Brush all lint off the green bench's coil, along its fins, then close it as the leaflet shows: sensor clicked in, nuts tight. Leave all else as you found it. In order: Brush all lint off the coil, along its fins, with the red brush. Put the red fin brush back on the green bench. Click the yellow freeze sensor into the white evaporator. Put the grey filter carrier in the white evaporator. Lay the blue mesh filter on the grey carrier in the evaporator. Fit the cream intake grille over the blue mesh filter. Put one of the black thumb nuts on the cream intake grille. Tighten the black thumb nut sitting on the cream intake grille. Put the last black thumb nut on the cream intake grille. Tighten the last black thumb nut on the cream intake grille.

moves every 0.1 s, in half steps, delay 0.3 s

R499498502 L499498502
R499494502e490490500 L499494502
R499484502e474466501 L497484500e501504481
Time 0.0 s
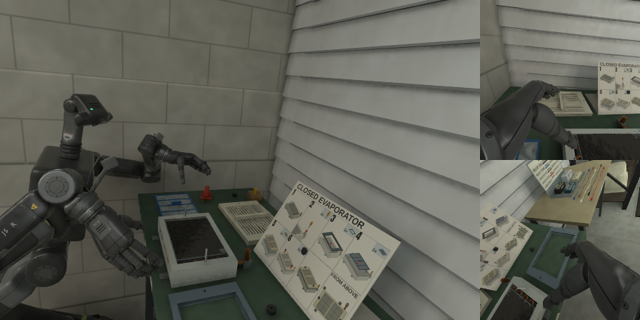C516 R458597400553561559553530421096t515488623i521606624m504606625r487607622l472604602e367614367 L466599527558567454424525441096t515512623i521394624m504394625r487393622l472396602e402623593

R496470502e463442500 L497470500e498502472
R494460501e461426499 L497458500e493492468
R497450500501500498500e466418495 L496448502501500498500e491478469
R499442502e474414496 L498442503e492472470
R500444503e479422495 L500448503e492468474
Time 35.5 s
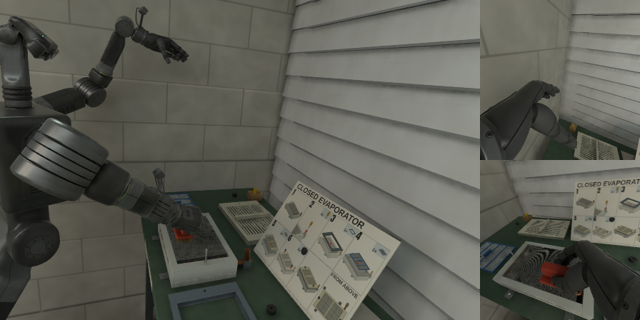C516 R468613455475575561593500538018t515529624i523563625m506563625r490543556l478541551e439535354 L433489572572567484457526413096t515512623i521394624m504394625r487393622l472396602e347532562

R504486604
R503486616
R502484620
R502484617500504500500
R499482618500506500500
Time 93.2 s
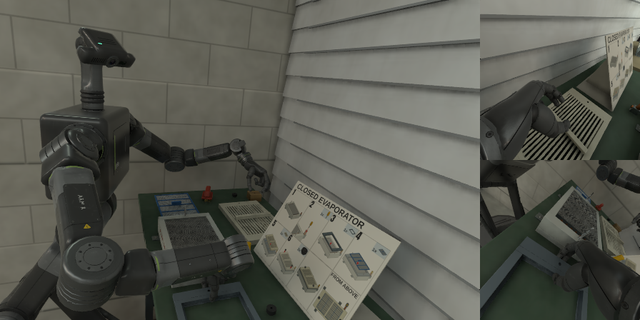C516 R495646423500600500464500593035t515535624i524584625m507585625r490540560l479540555e444587360 L530615548497577436400500505038t515480624i524427625m506427625r490460566l478461560e432601585

R497464500
R499462502
R499468502r500501498l500501499
R497480500
hold
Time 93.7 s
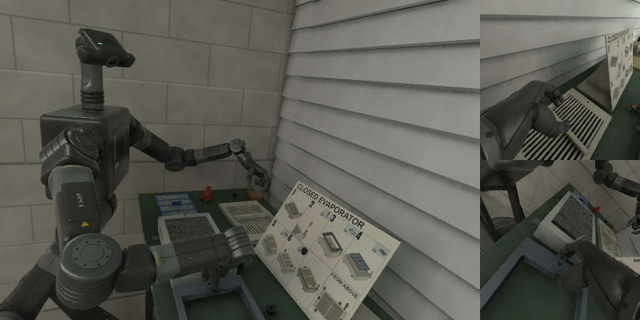C516 R495640423500600500463500593034t515535624i524584625m507584625r490541558l479540552e444585359 L530615548497577436400500505038t515480624i524427625m506427625r490460566l478461560e432601585

Rt504527488r499502499l500501499
hold
R499496502
R499480502
R499456502
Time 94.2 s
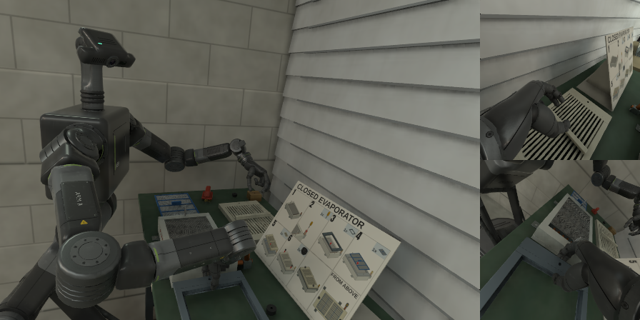C516 R495637423500600500463500593034t515535624i524584625m507584625r490543556l478542551e444584358 L530615548497577436400500505038t515480624i524427625m506427625r490460566l478461560e432601585

R496428505
R493408513e509468494
R484404533
R475408558
R468426583
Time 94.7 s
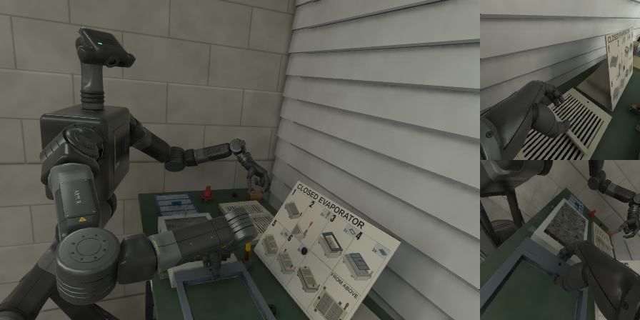C516 R495625424500600500463500593034t515535624i524584625m507584625r490543556l478542550e445580357 L530615548497577436400500505038t515480624i524427625m506427625r490460566l478461560e432601585

R461442598
R457460607497500500500
R455470610
R455478610498500499500e555508557
R455482610
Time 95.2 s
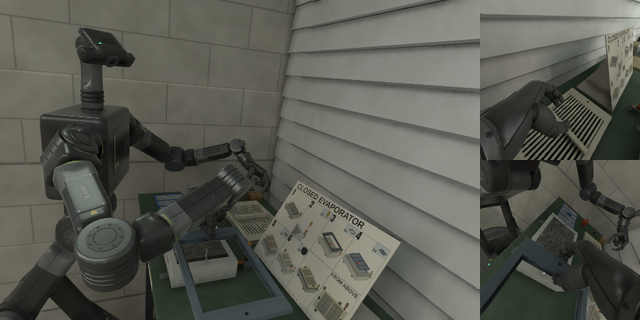C516 R487608444500600500463500593034t515535624i524584625m507584625r490543556l478542550e454579364 L530615548497577436400500505038t515480624i524427625m506427625r490460566l478461560e432601585

R454486612498502499500
R455490610
R455492610498500499500
R455494610498500499500
R454498612
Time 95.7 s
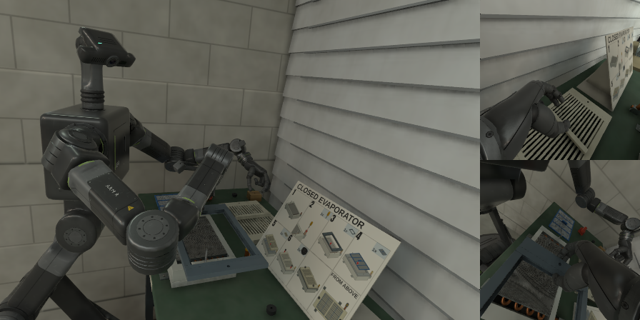C516 R476604473500600498464502593034t515535624i524584625m507584625r490543556l478542550e469581382 L530615548497577436400500505038t515480624i524427625m506427625r490460566l478461560e432601585

R454504612498502499500
R458518603
R463536589498500499500
R474546560
R487546525
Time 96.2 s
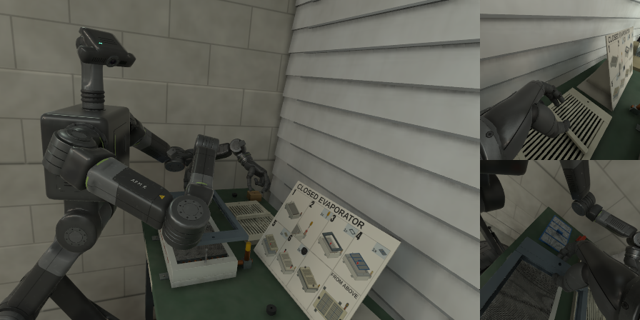C516 R465606501500600497465503593034t515535624i524584625m507584625r490543556l478542550e478583408 L530615548497577436400500505038t515480624i524427625m506427625r490460566l478461560e432601585

R496536502
R499520494
hold
R500500497
hold
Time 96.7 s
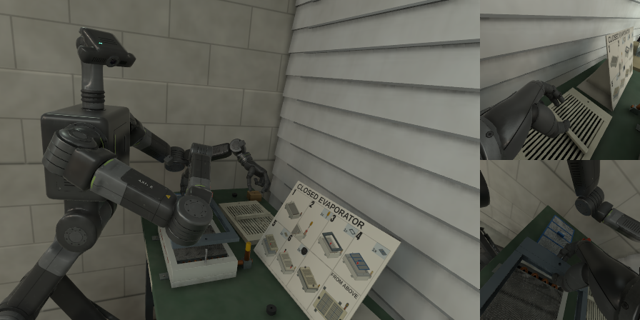C516 R461616509500600496464503593034t515535624i524584625m507584625r490543556l478542550e477589415 L530615548497577436400500505038t515480624i524427625m506427625r490460566l478461560e432601585

hold
hold
hold
hold
hold
R498496496
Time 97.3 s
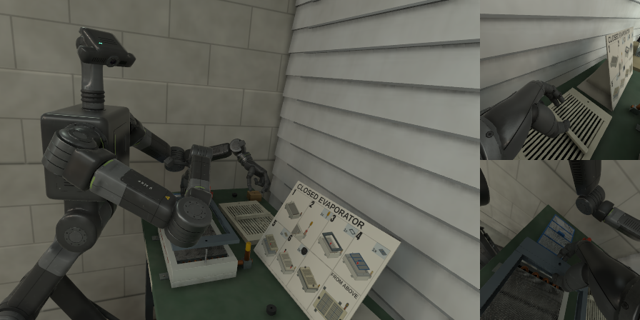C516 R461616509500600497464503593034t515535624i524584625m507584625r490543556l478542550e477589415 L530615548497577436400500505038t515480624i524427625m506427625r490460566l478461560e432601585

hold
hold
R500498497
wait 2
R497506498498500499500
R498518496
R500518497500498497500
R500510497
R498502499498500499500
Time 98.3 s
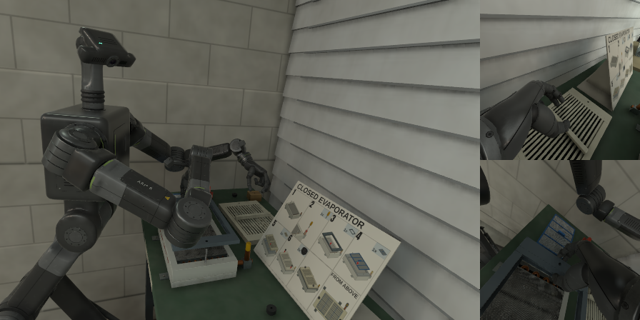C516 R461618509501600496464504593034t515535624i524584625m507584625r490543556l478542550e476590414 L530615548497577436400500505038t515480624i524427625m506427625r490460566l478461560e432601585

R497502498
R497504498
R497508498
R498506499
hold
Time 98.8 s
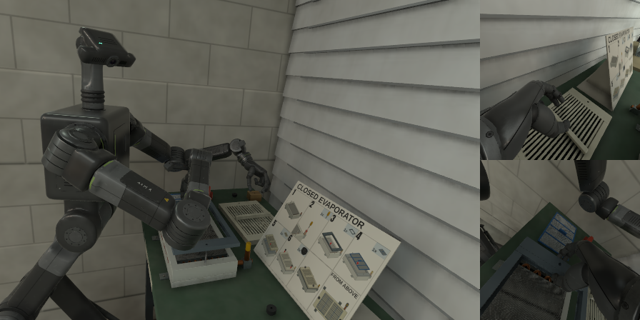C516 R462620509501600496464504593034t515535624i524584625m507584625r490543556l478542550e476591414 L530615548497577436400500505038t515480624i524427625m506427625r490460566l478461560e432601585

hold
R500516497
R500534497
R497544498t503526489e491516491
R497538498
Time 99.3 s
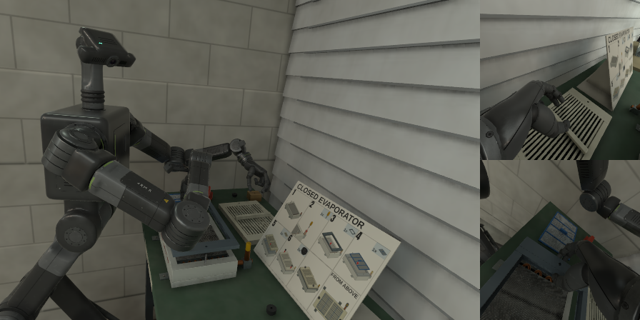C516 R462622509502600496464504593034t515535624i524584625m507584625r490543556l478542550e475592414 L530615548497577436400500505038t515480624i524427625m506427625r490460566l478461560e432601585

R500530497
R498520499500498500500
R497510498
hold
R500498497
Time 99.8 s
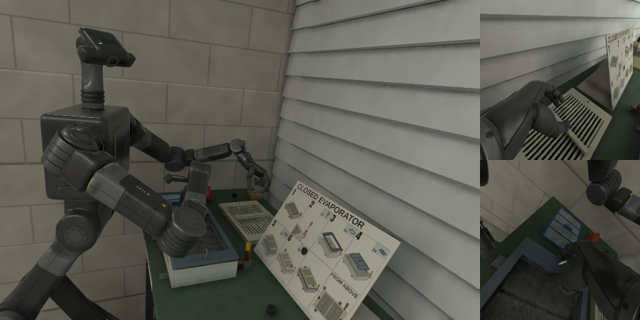C516 R462632509501600496464504593034t515534624i524584625m507584625r490543556l478542550e473596413 L530615548497577436400500505038t515480624i524427625m506427625r490460566l478461560e432601585

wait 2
Rt501514495i499492499m500494499
Rt499500500i500499500m500499500
Rt500499500i500501500m500501500
Rt500499500i500502500m500502500
R497500498500500500500t500499500i500502500m500503500
Rt500498500i500503500m500503500
